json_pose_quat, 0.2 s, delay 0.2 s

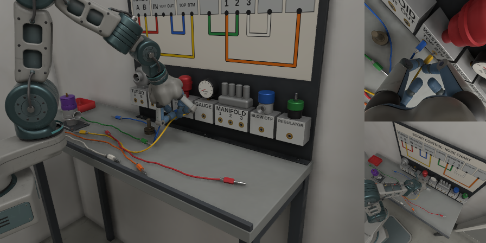R 626 -26 90, 48 11 -87, 22 -98 0, 20, tips 0 -19 162, 2 0 151, 0 20 124, -21 0 124. Base. Camera 61 -771 431, 57 74 -36, 78 -63 -5
{"arm": {"position": [0.626, -0.026, 0.090], "rotation": [0.028, -0.961, -0.105, -0.253], "gripper": 0.020, "thumb": [0.000, -0.019, 0.162], "index": [0.002, 0.000, 0.151], "middle": [0.000, 0.020, 0.124], "ring": [-0.021, 0.000, 0.124]}, "base": [0.000, 0.000, 0.000]}

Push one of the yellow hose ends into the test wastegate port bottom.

{"arm": {"position": [0.647, -0.019, 0.091], "rotation": [0.029, -0.960, -0.108, -0.256], "gripper": 0.006, "thumb": [0.000, 0.004, 0.150], "middle": [0.000, 0.021, 0.125], "ring": [-0.020, 0.000, 0.124]}}
